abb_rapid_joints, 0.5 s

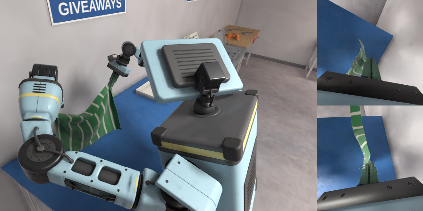R joints 110 35 -69 73 96 -85 -54, 619 -181 1169, 24 42 -87, 96 1 27, 2. L joints 120 27 -82 71 85 -96 -36, 621 190 1173, 26 1 -97, 95 18 25, 2. Torso joints 473. Base. Camera -49 547 1694, 38 -74 -56, -86 -50 8
T_ROB_R: MoveAbsJ [110.2,35.0,-68.8,73.4,96.3,-85.2,-54.3], vmax, fine, tool0;
T_ROB_R: g_MoveTo 2.1;
T_ROB_L: MoveAbsJ [120.1,27.1,-82.0,70.8,85.4,-96.0,-36.4], vmax, fine, tool0;
T_ROB_L: g_MoveTo 1.8;
Set_torso [472.6];
Set_base [0.0,0.0,0.0];

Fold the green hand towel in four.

T_ROB_R: g_MoveTo 0.0;
T_ROB_L: g_MoveTo 0.2;
